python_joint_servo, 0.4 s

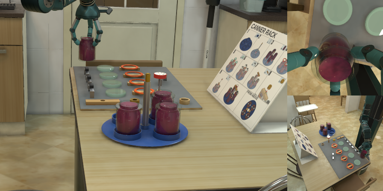R joints -40 -4 110 16 -68 156, 318 240 130, 0 0 -100, -44 -90 0, 59, tips 0 -38 151, 32 19 152, -34 19 152. Torso joints 783. Base. Camera -175 -1592 509, 36 88 -30, 93 -36 5
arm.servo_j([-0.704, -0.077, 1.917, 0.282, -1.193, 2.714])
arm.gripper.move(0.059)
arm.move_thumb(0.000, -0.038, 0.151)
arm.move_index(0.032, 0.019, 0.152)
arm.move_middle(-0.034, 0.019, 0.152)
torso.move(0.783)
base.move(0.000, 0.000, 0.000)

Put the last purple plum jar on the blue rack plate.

arm.servo_j([-0.415, -0.190, 2.080, 0.407, -1.308, 2.526])
arm.gripper.move(0.045)
arm.move_thumb(0.000, -0.011, 0.142)
arm.move_index(0.000, 0.001, 0.136)
arm.move_middle(0.001, -0.001, 0.134)
